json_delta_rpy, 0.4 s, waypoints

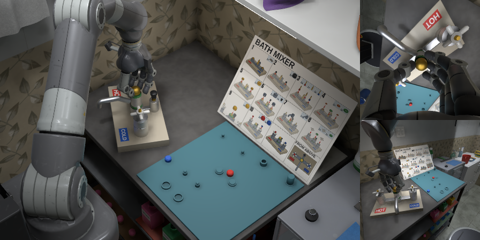R 566 398 140, 0 1 -100, 96 27 0, 26, tips 0 -22 175, 30 19 176, 0 27 178, -30 18 176. Base. Camera -219 -719 1343, 47 53 -71, 75 -66 0

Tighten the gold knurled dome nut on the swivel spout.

{"arm": {"position": {"x": 1.1, "y": 3.3, "z": -0.1}, "rotation": {"roll": 0.0, "pitch": 0.1, "yaw": -51.6}, "grip": 0.07, "thumb": {"thumb_x": 0.0, "thumb_y": 10.0, "thumb_z": -3.1}, "index": {"index_x": 0.0, "index_y": -1.8, "index_z": -0.1}, "middle": {"middle_x": 0.0, "middle_y": -11.0, "middle_z": -2.1}, "ring": {"ring_x": 0.0, "ring_y": -1.5, "ring_z": 0.1}}, "base": {"forward": 0.1, "left": 0.0, "turn_left": 0.0}}
